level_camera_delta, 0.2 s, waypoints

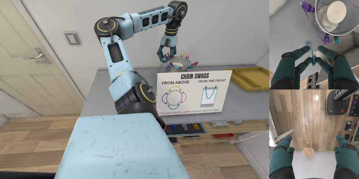R 312 155 -546, 0 100 0, -7 0 100, 112, tips 19 -66 131, 19 66 131, -19 66 131, -19 -66 131. L 186 266 521, 4 100 5, 86 -1 -50, 19, tips 19 17 131, 19 -18 131, -19 -12 133, -19 13 133. Base. Head 86 46. Camera 515, 0 72 69, 100 0 0

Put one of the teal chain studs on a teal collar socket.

R500500500 L548501490502505494501m500517493r500483493 B500500500 E499500
